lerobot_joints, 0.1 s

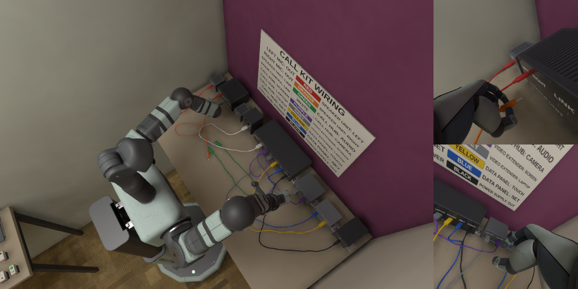R joints 147 8 1 130 6 23 18, 481 -219 209, 9 21 -97, 94 -33 1, 12, tips 12 22 104, 12 57 105, 6 37 62, -8 34 55. L joints 100 17 14 77 49 7 77, 555 413 36, 35 3 -94, 10 -100 0, 1, tips 14 -28 90, 16 -46 91, 6 -38 53, -8 -36 47. Torso joints 808. Base. Camera 185 -386 1411, 16 39 -91, 83 -55 -9
{"right_j1.pos": 147.1, "right_j2.pos": 8.4, "right_j3.pos": 1.0, "right_j4.pos": 130.4, "right_j5.pos": 5.9, "right_j6.pos": 23.4, "right_j7.pos": 17.6, "right_grip.pos": 15, "right_thumb_x.pos": 12.1, "right_thumb_y.pos": 22.1, "right_thumb_z.pos": 104.2, "right_index_x.pos": 12.4, "right_index_y.pos": 57.0, "right_index_z.pos": 105.0, "right_middle_x.pos": 5.6, "right_middle_y.pos": 37.1, "right_middle_z.pos": 61.6, "right_ring_x.pos": -8.3, "right_ring_y.pos": 33.9, "right_ring_z.pos": 55.3, "left_j1.pos": 99.9, "left_j2.pos": 17.2, "left_j3.pos": 14.3, "left_j4.pos": 76.7, "left_j5.pos": 48.5, "left_j6.pos": 7.2, "left_j7.pos": 76.9, "left_grip.pos": 2, "left_thumb_x.pos": 14.1, "left_thumb_y.pos": -27.8, "left_thumb_z.pos": 89.8, "left_index_x.pos": 16.1, "left_index_y.pos": -45.7, "left_index_z.pos": 91.5, "left_middle_x.pos": 5.6, "left_middle_y.pos": -37.6, "left_middle_z.pos": 53.0, "left_ring_x.pos": -8.5, "left_ring_y.pos": -35.7, "left_ring_z.pos": 47.1, "t1.pos": 807.6, "forward.pos": 0.0, "left.pos": 0.0, "turn_left.pos": 0.0}

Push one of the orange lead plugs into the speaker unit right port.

{"right_j1.pos": 147.2, "right_j2.pos": 8.4, "right_j3.pos": 1.0, "right_j4.pos": 130.4, "right_j5.pos": 5.9, "right_j6.pos": 23.5, "right_j7.pos": 17.6, "right_grip.pos": 16, "right_thumb_x.pos": 11.7, "right_thumb_y.pos": 21.8, "right_thumb_z.pos": 104.4, "right_index_x.pos": 12.2, "right_index_y.pos": 57.1, "right_index_z.pos": 104.9, "right_middle_x.pos": 5.5, "right_middle_y.pos": 37.3, "right_middle_z.pos": 60.9, "right_ring_x.pos": -8.3, "right_ring_y.pos": 33.9, "right_ring_z.pos": 55.0, "left_j1.pos": 99.8, "left_j2.pos": 17.1, "left_j3.pos": 14.3, "left_j4.pos": 76.2, "left_j5.pos": 48.5, "left_j6.pos": 7.0, "left_j7.pos": 76.6, "left_grip.pos": 0, "left_thumb_x.pos": 16.6, "left_thumb_y.pos": -43.6, "left_thumb_z.pos": 81.7, "left_index_x.pos": 18.7, "left_index_y.pos": -30.7, "left_index_z.pos": 81.3, "left_middle_x.pos": 5.6, "left_middle_y.pos": -37.7, "left_middle_z.pos": 52.9, "left_ring_x.pos": -8.5, "left_ring_y.pos": -35.3, "left_ring_z.pos": 47.8, "t1.pos": 807.6, "forward.pos": 0.2, "left.pos": 0.0, "turn_left.pos": 0.0}
